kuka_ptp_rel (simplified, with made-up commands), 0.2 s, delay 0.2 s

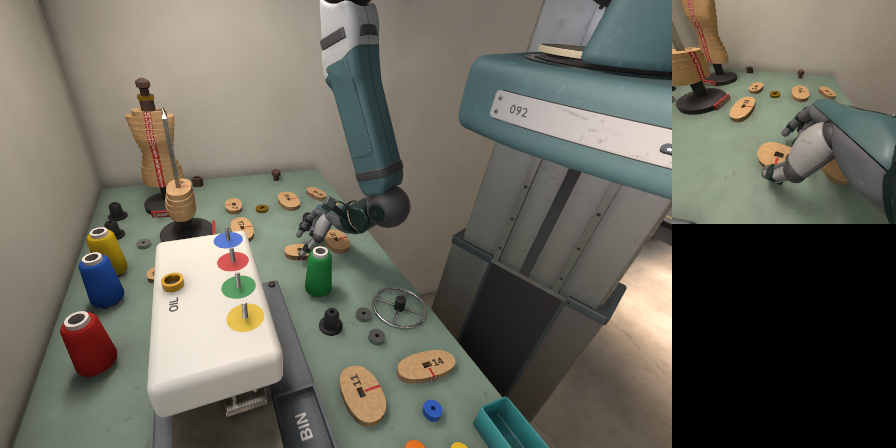R joints 84 89 119 -79 52, 139 -379 33, 52 -33 -79, -54 -84 0, 36, tips 15 12 125, 15 82 125, 6 44 74. Torso joints 867. Base. Camera 514 99 478, -59 -60 -54, -74 67 7

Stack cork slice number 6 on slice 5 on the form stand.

PTP_REL {A1 -0.02, A2 0.82, A3 -0.97, A4 0.16, A5 0.01}
GRIP(26.5)
SET_thumb({thumb_x 0.0, thumb_y 2.0, thumb_z 0.0})
SET_index({index_x 0.0, index_y -3.3, index_z 0.0})
